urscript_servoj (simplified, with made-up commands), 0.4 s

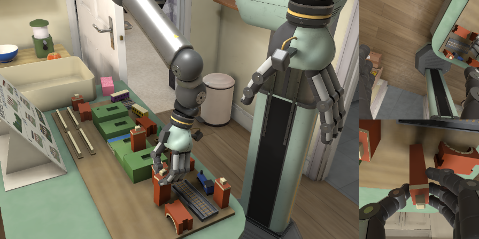R joints 82 13 -116 96 -61 -34 86, 535 -46 115, 39 -4 -92, 8 100 -1, 17, tips 0 -17 144, 23 17 147, 0 18 146, -23 18 146. L joints 134 32 -132 95 -72 34 -126, 563 255 444, 0 0 -100, 0 -100 0, 126, tips 0 76 145, 23 -74 147, 0 -74 147, -23 -74 147. Torso joints 886. Base. Camera 1055 432 729, -66 -54 -53, -65 76 2
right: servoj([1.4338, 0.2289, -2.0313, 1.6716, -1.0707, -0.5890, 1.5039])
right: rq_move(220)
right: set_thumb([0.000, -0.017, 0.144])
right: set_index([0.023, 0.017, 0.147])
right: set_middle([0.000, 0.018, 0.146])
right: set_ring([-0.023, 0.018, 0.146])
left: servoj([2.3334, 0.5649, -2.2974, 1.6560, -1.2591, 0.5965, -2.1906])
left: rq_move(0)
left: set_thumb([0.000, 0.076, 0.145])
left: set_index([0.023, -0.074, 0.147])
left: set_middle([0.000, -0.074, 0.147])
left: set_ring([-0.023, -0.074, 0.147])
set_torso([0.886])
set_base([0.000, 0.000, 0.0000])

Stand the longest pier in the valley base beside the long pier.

right: servoj([1.5560, 0.3394, -1.9832, 1.8915, -1.2002, -0.5514, 1.6431])
right: rq_move(250)
right: set_thumb([0.000, 0.005, 0.134])
right: set_index([0.023, 0.004, 0.142])
right: set_middle([0.000, 0.005, 0.142])
right: set_ring([-0.023, 0.005, 0.142])
left: servoj([2.3342, 0.5649, -2.2968, 1.6571, -1.2597, 0.5968, -2.1898])
